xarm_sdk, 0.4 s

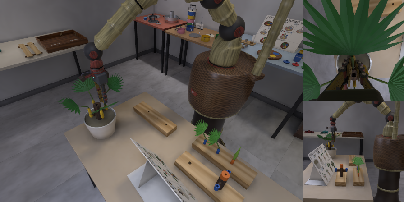R 751 -76 230, 0 0 -100, -28 96 0, 12. Camera 797 706 827, -30 -71 -64, -92 39 0
arm.set_servo_cartesian([750.8, -75.9, 229.7, -180.0, -0.3, -163.9])
arm.set_gripper_position(77)

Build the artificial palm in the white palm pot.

arm.set_servo_cartesian([750.6, -76.0, 219.0, -180.0, -0.3, -163.9])
arm.set_gripper_position(47)
